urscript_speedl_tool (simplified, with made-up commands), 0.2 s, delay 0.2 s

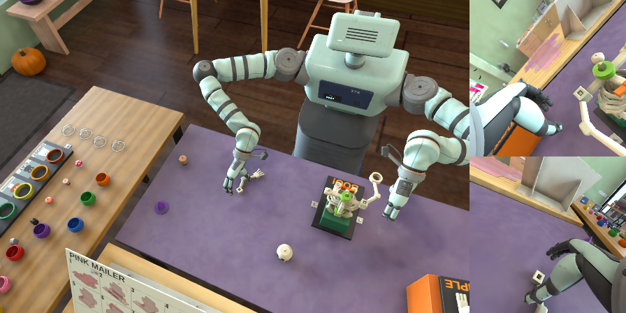R -53 1054 590, 17 96 -22, -80 0 -60, 74, tips 13 -4 105, 18 83 105, 4 82 105. L 380 875 401, 0 100 0, 41 0 91, 31, tips 12 -17 105, 18 -61 105, 4 -61 105. Base. Camera 1098, -6 82 56, 100 7 0

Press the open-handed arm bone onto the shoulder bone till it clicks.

right: speedl(in_tool([0.001, -0.002, 0.004, 0.00, 0.00, 0.00]), a=5)
right: rq_move(21)
right: set_thumb([0.000, 0.000, 0.000])
right: set_index([0.000, 0.000, 0.000])
right: set_middle([0.000, 0.000, 0.000])
left: speedl(in_tool([0.000, 0.000, 0.000, 0.00, 0.00, 0.00]), a=5)
left: rq_move(156)
left: set_thumb([0.000, 0.000, 0.000])
left: set_index([0.000, 0.000, 0.000])
left: set_middle([0.000, 0.000, 0.000])
set_base([0.000, 0.000, 0.00])
